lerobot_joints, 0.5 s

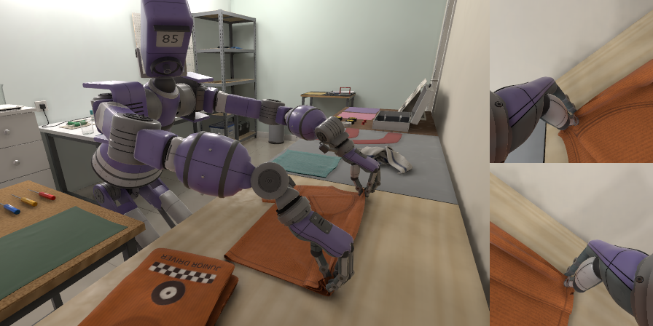R joints -57 147 74 54 -104 36 -147, 765 -258 30, 12 0 -99, 99 1 12, 0, tips 16 37 125, 22 50 126, 2 48 124, -12 47 122. L joints 112 25 -82 57 -129 51 -137, 765 155 30, 13 0 -99, -99 0 -13, 1, tips 15 -35 125, 21 -51 126, 1 -51 125, -13 -47 122. Torso joints 303. Base. Camera 839 -703 418, -48 81 -34, 87 50 -2
{"right_j1.pos": -56.7, "right_j2.pos": 146.9, "right_j3.pos": 73.8, "right_j4.pos": 53.7, "right_j5.pos": -103.7, "right_j6.pos": 35.9, "right_j7.pos": -147.0, "right_grip.pos": 0, "right_thumb_x.pos": 15.5, "right_thumb_y.pos": 37.4, "right_thumb_z.pos": 124.5, "right_index_x.pos": 21.9, "right_index_y.pos": 50.3, "right_index_z.pos": 125.7, "right_middle_x.pos": 2.2, "right_middle_y.pos": 47.9, "right_middle_z.pos": 124.0, "right_ring_x.pos": -12.4, "right_ring_y.pos": 47.3, "right_ring_z.pos": 122.0, "left_j1.pos": 112.4, "left_j2.pos": 24.6, "left_j3.pos": -81.7, "left_j4.pos": 56.8, "left_j5.pos": -129.1, "left_j6.pos": 50.7, "left_j7.pos": -137.4, "left_grip.pos": 1, "left_thumb_x.pos": 14.8, "left_thumb_y.pos": -35.3, "left_thumb_z.pos": 125.1, "left_index_x.pos": 21.0, "left_index_y.pos": -51.2, "left_index_z.pos": 125.9, "left_middle_x.pos": 1.4, "left_middle_y.pos": -50.9, "left_middle_z.pos": 125.3, "left_ring_x.pos": -12.5, "left_ring_y.pos": -47.0, "left_ring_z.pos": 122.1, "t1.pos": 302.7, "forward.pos": 0.0, "left.pos": 0.0, "turn_left.pos": 0.0}

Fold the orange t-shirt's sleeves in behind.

{"right_j1.pos": -56.9, "right_j2.pos": 146.8, "right_j3.pos": 73.3, "right_j4.pos": 53.9, "right_j5.pos": -105.9, "right_j6.pos": 33.5, "right_j7.pos": -144.7, "right_grip.pos": 1, "right_thumb_x.pos": 16.0, "right_thumb_y.pos": 33.9, "right_thumb_z.pos": 122.5, "right_index_x.pos": 20.9, "right_index_y.pos": 61.9, "right_index_z.pos": 126.2, "right_middle_x.pos": 2.8, "right_middle_y.pos": 64.6, "right_middle_z.pos": 125.6, "right_ring_x.pos": -14.0, "right_ring_y.pos": 67.2, "right_ring_z.pos": 123.5, "left_j1.pos": 112.1, "left_j2.pos": 24.6, "left_j3.pos": -81.9, "left_j4.pos": 56.7, "left_j5.pos": -131.3, "left_j6.pos": 48.8, "left_j7.pos": -136.0, "left_grip.pos": 1, "left_thumb_x.pos": 15.4, "left_thumb_y.pos": -33.3, "left_thumb_z.pos": 122.6, "left_index_x.pos": 21.1, "left_index_y.pos": -60.8, "left_index_z.pos": 126.0, "left_middle_x.pos": 3.2, "left_middle_y.pos": -63.1, "left_middle_z.pos": 124.9, "left_ring_x.pos": -13.6, "left_ring_y.pos": -70.9, "left_ring_z.pos": 124.1, "t1.pos": 302.7, "forward.pos": 0.0, "left.pos": 0.1, "turn_left.pos": 0.0}
